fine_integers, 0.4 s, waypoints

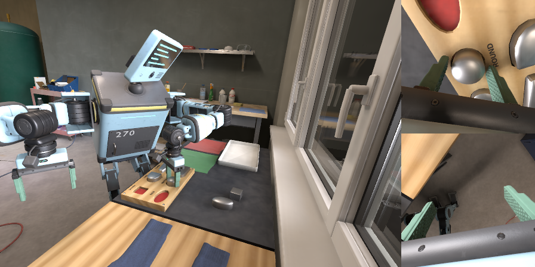R 429 -367 123, 0 0 -100, 0 -100 0, 110. L 447 47 39, 0 1 -100, -100 0 0, 62. Base. Camera 1093 -316 488, -76 58 -30, 59 80 7
42867,-36690,12301,31383,48,-49,11000,44666,4702,3908,-22144,22115,103,6188,0,0,0

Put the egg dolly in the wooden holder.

42861,-36688,12310,31383,48,-48,11000,47574,6099,7440,-20838,23315,24,6188,2,-9,1
